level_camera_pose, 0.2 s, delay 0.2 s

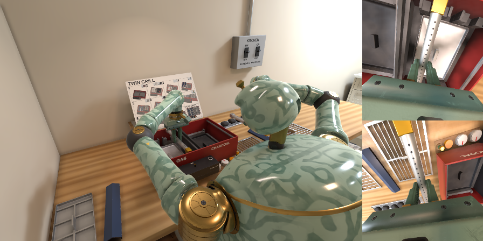R 324 424 844, -9 98 19, -90 0 -45, 19. L -39 480 796, 1 100 -1, -89 0 -46, 19. Base. Camera 606, -2 43 90, 100 4 0
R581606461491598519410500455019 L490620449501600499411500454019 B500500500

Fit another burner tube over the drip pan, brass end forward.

R581606461491598519410500455000 L490631449501600499411500454000
